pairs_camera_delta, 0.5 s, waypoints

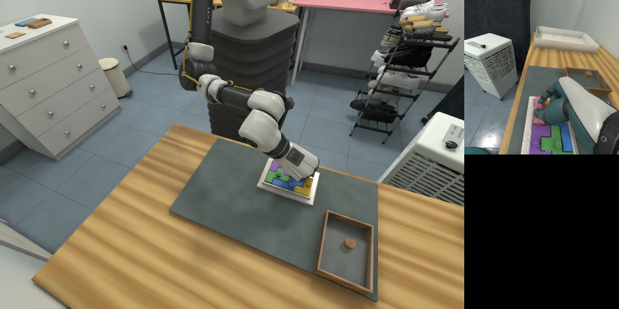R 214 36 626, 34 29 89, 76 47 -44, 2, tips 16 34 125, 16 60 126, 6 43 67, -10 41 60, -21 41 54. Base. Camera 569, -4 -65 -76

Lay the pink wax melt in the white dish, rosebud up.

position x=+0 y=+8 z=+10 rotation rx=+0.0 ry=+0.0 rz=+0.1 grip=-2 thumb thumb_x=+0 thumb_y=+5 thumb_z=-1 index index_x=+1 index_y=-5 index_z=-1 middle middle_x=+0 middle_y=+0 middle_z=+0 ring ring_x=+0 ring_y=+0 ring_z=+0 little little_x=+0 little_y=+0 little_z=+0 | base forward=+0 left=+0 turn_left=+0.0
